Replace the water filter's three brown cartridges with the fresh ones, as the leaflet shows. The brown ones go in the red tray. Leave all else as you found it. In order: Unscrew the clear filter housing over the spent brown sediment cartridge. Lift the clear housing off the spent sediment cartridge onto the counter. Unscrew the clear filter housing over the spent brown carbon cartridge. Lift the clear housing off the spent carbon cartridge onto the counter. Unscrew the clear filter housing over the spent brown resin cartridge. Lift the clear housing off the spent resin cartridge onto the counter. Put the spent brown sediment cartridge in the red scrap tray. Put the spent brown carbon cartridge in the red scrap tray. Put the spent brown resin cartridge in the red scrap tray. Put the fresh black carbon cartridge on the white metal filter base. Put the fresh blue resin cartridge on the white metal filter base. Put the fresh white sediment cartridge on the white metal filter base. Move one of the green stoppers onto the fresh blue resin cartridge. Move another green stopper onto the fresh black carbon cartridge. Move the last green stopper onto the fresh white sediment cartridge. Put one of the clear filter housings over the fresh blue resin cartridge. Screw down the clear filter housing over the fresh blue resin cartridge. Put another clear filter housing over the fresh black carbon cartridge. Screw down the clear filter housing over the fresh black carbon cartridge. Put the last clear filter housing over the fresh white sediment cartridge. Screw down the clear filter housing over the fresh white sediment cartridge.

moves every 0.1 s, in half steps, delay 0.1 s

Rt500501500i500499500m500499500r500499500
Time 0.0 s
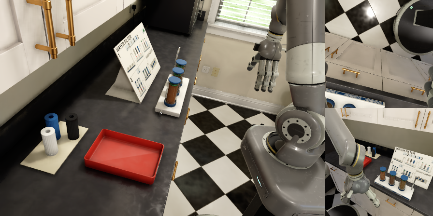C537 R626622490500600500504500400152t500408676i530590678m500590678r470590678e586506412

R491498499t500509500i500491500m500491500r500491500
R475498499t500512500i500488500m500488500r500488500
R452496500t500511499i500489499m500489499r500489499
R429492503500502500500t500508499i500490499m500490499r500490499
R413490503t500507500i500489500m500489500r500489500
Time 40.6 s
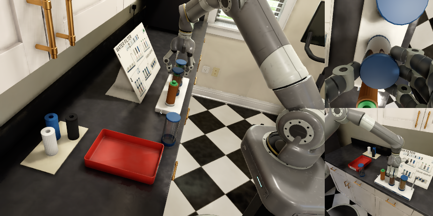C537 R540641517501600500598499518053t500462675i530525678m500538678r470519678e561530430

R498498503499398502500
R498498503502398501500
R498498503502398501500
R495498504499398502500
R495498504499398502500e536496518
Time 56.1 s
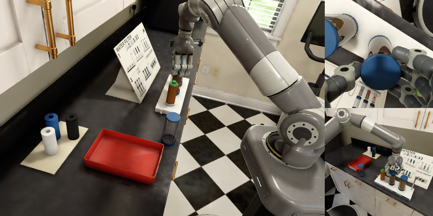C537 R539640517500600500535500406052t500464675i530528676m500539678r470524676e546540424

R502500497502394501500t500528491i500491498m500477495r500495499
R504500498502394501500t500529491i500490498m500476495r500494499
R503498499500394500500
R503498502500394500500
R503500502502394501500
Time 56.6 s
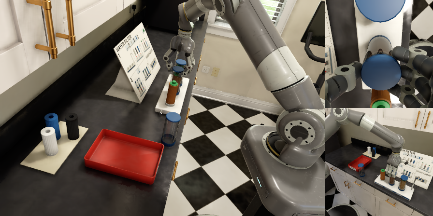C537 R539640517501600500598499481052t500465675i530528677m500540678r470524676e555533427

R503500502502394501500
R502500504500394500500
R501500505499394502500
R501500505499394502500
R500500507500394500500
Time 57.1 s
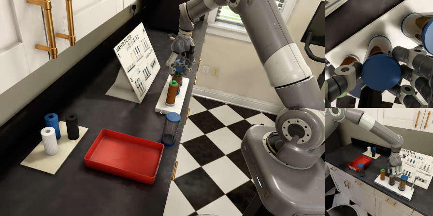C537 R540640516500600500567500574052t500465675i530527677m500540678r470524676e564529431

R499500506500394500500
R498500508499392502500
R496500507499392502500
R494500506499394502500
R494498506500394500500
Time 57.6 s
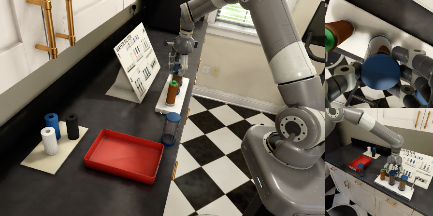C537 R540640517500600500462500593052t500464676i530527677m500539678r470524676e574526435

R494498503500394500500
R494498503500394500500
R492498502499394502500
R493496500499394502500e532502516
R491496499500394500500
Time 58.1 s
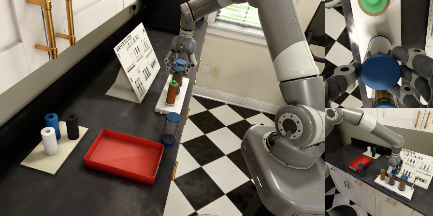C537 R541640517500600500404500526052t500464676i530527677m500539678r470524676e580526438

R492496498500392500500
R493494496500392500500
R493494496500394500500
R494494494500394500500
R496494495500394500500
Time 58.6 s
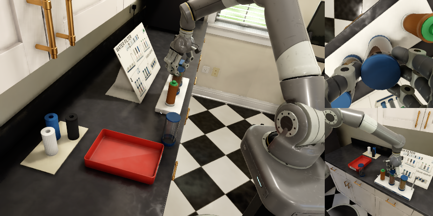C537 R540639518500600500428500431052t500464676i530527677m500539678r470524676e587527442

R496494495500402500500
R497494494500420500500
R498494496503444499500
R500498500500474500500
hold
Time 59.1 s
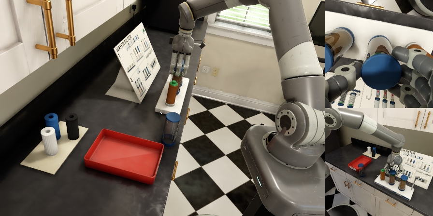C537 R539639517500600500494500400052t500465676i530528677m500540679r470524677e592528444

hold
hold
R499484497
R500464500500502500500
R500438500500510500500e507480483
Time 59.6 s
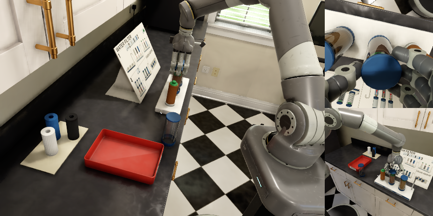C537 R539636517500600500493500400052t500465676i530528677m500540679r470524677e592528444

R501420498500522500500i500489496m500475494r500494497e506474478
R501408498500536500500e498472471
R500402500500550500500e494474471
R499404497500558500500e490478473
R498414492498560499500e490480473
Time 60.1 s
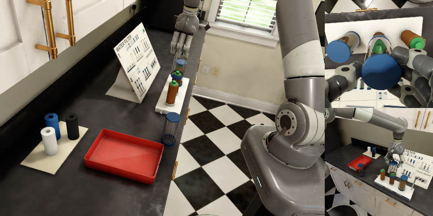C537 R540613517499600501461500408052t500465676i530528677m500540679r470524676e593521437

R489436471498560499500
R479456449500562500500
R472478429501568498500e478464441
R466494418498574499500e476466438
R466506418498576499500
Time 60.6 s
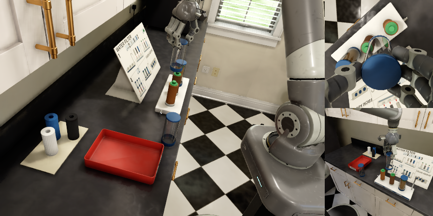C537 R534600504500600501414500449052t500465676i530528677m500540679r470524676e589512425

R470512420498578499500
R471512421500578500500
R470512420500576500500
R470514423500576500500
R471518426500576500500
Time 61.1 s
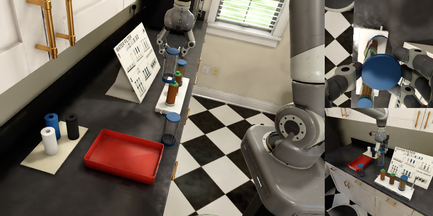C537 R526603482500600501402500522052t500465676i530528677m500540679r470524676e586505410

R471522426499576502500
R471528426499574502500
R472538429500572500500
R473548431500572500500
R475562435499574502500
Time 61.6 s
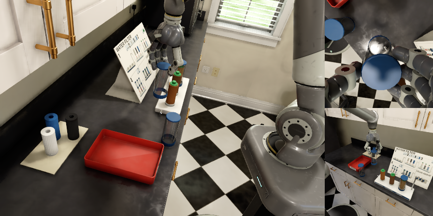C537 R517614459500600501448500585052t500465676i530528677m500540679r470524676e583502399

R481574445499572502500
R484584459500568500500
R488590472500558500500
R493592484499548502500e464522523
R498580492499536502500e470522524
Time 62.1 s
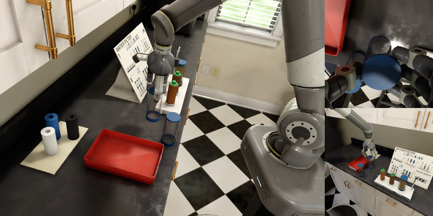C537 R513635449501600500501500600052t500465676i530528677m500540679r470524676e575505400

R501558498
R502542501502504501500
R500530500
R500520500
hold
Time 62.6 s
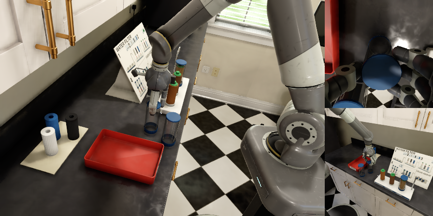C537 R513649449501600500513500599052t500465676i530528677m500540679r470524676e567511405

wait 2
Rt500522493i500491497m500480496r500496499
R502500501t500509498i500497499m500492499r500498500
Rt500499500i500501500m500501500r500501500
R500500500t500498500i500502500m500502500r500502500
Rt500497500i500503500m500503500r500503500
Rt500496500i500504500m500504500r500504500
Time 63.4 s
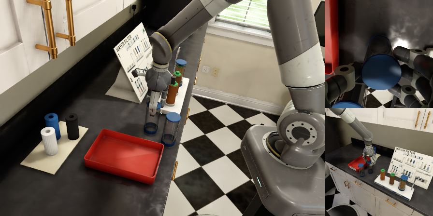C537 R513649449500600500513500599056t500463676i530529677m500542679r470525676e568511405

Rt500489500i500515501m500509500r500518501
Rm500506499
Rt500493500m500502499r500514501
Rm500496499r500506501
R500488500m500496500
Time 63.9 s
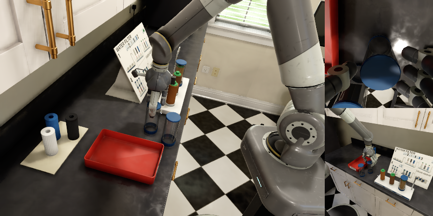C537 R513649449500600500513500599072t500453676i530544678m500549678r470543677e568511405

R500472500
R502456504500504500500
R504446509500512500500
R511450534500528500500
R521466563500548500500
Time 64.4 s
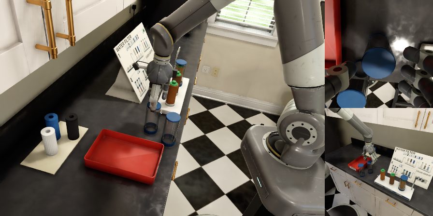C537 R513640450500600501517499598069t500453676i530545678m500545678r470545678e572507402

R527480585499566502500
R531488594498578499500
R534492593498586499500
R532494590500592500500e487520531
R530494584502592501500
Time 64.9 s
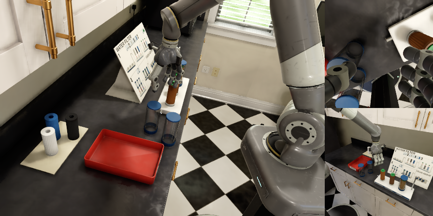C537 R521634472500600499574500567069t500453676i530545678m500545678r470545678e570510407

R530492584503592499500
R528492580503592499500
R527494578502592501500
R528494580500594500500
R529494581500594500500
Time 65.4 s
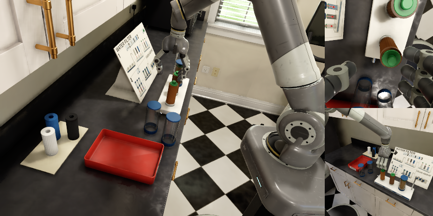C537 R529632495500600500598500482069t500453676i530545678m500545678r470545678e564517415

R528494583502592501500e481540542
R530494584503592499500e485544547
R533492591503590499500
R533492595502588501500
R531494591502578501500
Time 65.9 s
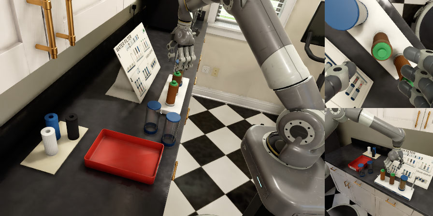C537 R538630519500600500546500411069t500453676i530545678m500545678r470545678e558531428

R531494587502566501500
R525494570502548501500
R517496547502528501500
R509498524502514501500
hold
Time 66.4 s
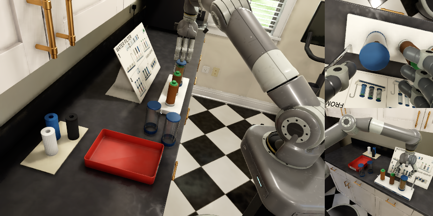C537 R545629540500600500492500400069t500453676i530545678m500545678r470545678e560547443

R502500501
hold
R500500500t500501500
R497508501500504500500
R497522501500510500500
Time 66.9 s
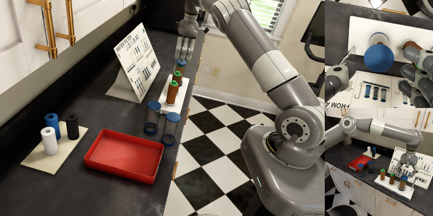C537 R545629541500600500490500401069t500453676i530545678m500545678r470545678e561548444

R499538502500514500500
R500550500500520500500
R500546500500516500500e483524502
R500532500e484520500
R500516500e491510499
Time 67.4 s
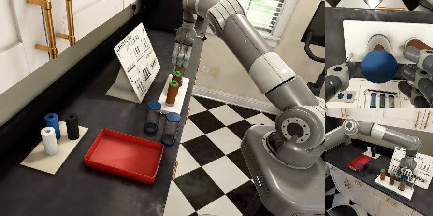C537 R545639542500600500476500403069t500453676i530545678m500545678r470545678e558553445

hold
R501500498
Rt500502500i500498500m500498500r500498500
Rt500505500i500495500m500495500r500495500
hold
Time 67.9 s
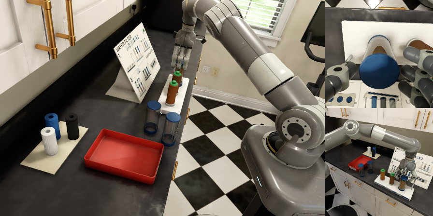C537 R545641542500600500476500403068t500453676i530545678m500545678r470545678e557554445

Rt500505500i500495500m500495500r500495500
Rt500505500i500495500m500495500r500495500
Rt500505500i500495500m500495500r500495500
Rt500501500i500495500m500499500r500495500
Ri500495500r500495500
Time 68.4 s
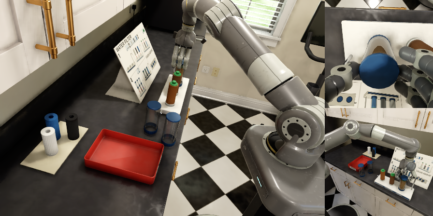C537 R545641542500600500476500403057t500459676i530538678m500539678r470537678e557554445

Rt500499500i500495500r500495500
R500500500i500495500r500495500
Ri500495500r500495500
Ri500495500r500495500
Ri500495500r500495500
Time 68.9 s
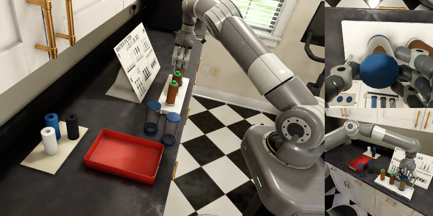C537 R545641542500600500476500403058t500458676i530530678m500540678r470530678e557554445

Ri500495500r500495500
Ri500499500r500495500
Ri500501500r500495500
Rr500495500
Rr500495500
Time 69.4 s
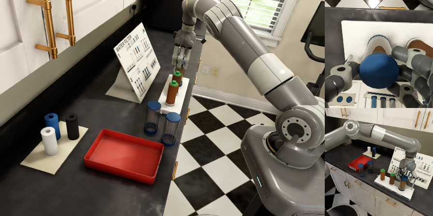C537 R545641542500600500476500403058t500458676i530528678m500539678r470523678e557554445

Rt500501500i500499500r500499500
Rt500513497i500493498m500493499r500494498
Rt500524494i500487497m500487498r500489496
Rt500530491i500484495m500484496r500485494
Rt500528491m500484496
Rt500529491i500484495m500482496r500485495
hold
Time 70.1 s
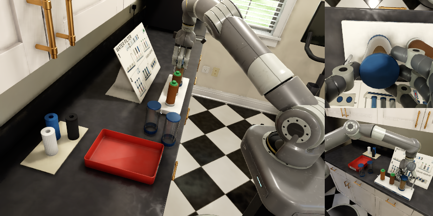C537 R545641542500600500477500403053t500462675i530526678m500538678r470519678e557554445

Rr500486495
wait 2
R500498500500482500500
R500498500500454500500
R500498500500428500500
R500498500500408500500
R502498501502398501500
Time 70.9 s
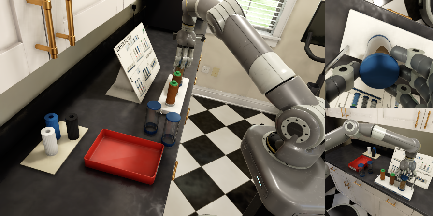C537 R545641542500600499518499402053t500462675i530526678m500538678r470519677e559553446

R502498501502398501500
R501498503500398500500
R501498503500398500500
R501498503502396501500
R500498504502396501500
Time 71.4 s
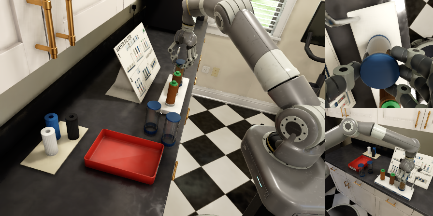C537 R545641541500600500592500461053t500462675i530526678m500538678r470519678e564549447

R500498504500398500500
R499498506500398500500
R499498506502398501500
R497498505501398503500
R496498507499398502500
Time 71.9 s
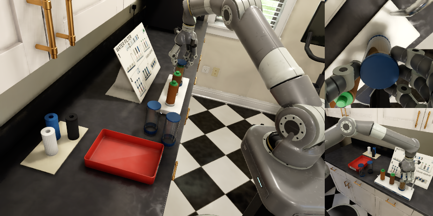C537 R545641541500600500582500557053t500462675i530525678m500538678r470519678e570546449

R496498507500398500500
R494498506502398501500e526496510
R495498504501398503500
R494498503499398502500
R494498503500396500500
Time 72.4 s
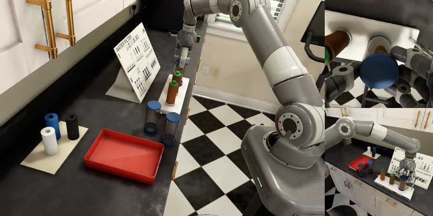C537 R546641541500600500498500600053t500462675i530525678m500538678r470519677e577545451

R494498503500396500500
R493498500500398500500
R493498500499398502500
R493498500499398502500
R494498499500398500500
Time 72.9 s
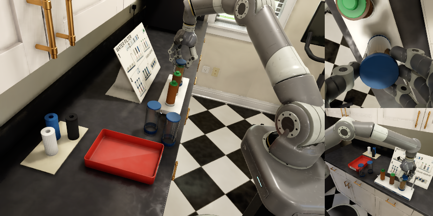C537 R546641542500600500414500552053t500462676i530525678m500538678r470518677e582545453

R494498499500398500500
R495498497500398500500
R495498497500398500500
R497498498500400500500
R497498498500402500500e520508509
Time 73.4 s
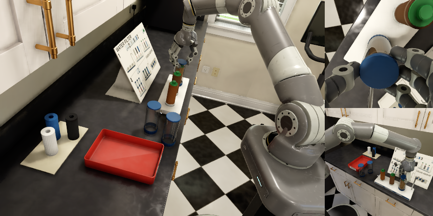C537 R545641542500600500410500457053t500462675i530525678m500538678r470518678e586546455

R498498496500402500500
R499498497500404500500
R498498499500412500500t500515496i500492498m500491498r500494498
R498498499500428500500t500499500i500499500m500499500r500499500
R500498500500454500500t500498500i500501500m500501500r500501500
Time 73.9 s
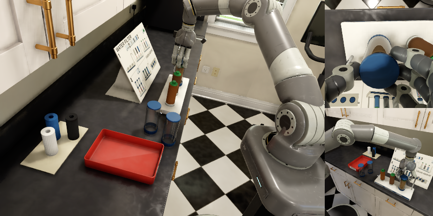C537 R545640542500600500478500402053t500461675i530526678m500538678r470519678e590547457

R500498500500482500500t500498500i500503500m500503500r500503500
Rt500497500i500504500m500504500r500504500
Rt500492500i500512500m500508500r500513500
Rt500491500i500518499m500508500r500518500
Rt500495500i500515500m500504500r500523500
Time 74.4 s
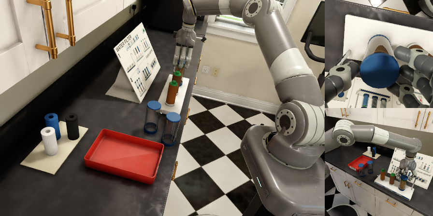C537 R545640542500600500492500400065t500456676i530534678m500544678r470527678e591548457

Rt500501500i500507500m500498500r500514500
R500500500500514500500i500501500m500496500r500506500
R500500500500540500500
R500500500500564500500t500501500i500499500
R501500498501584498500i500499500
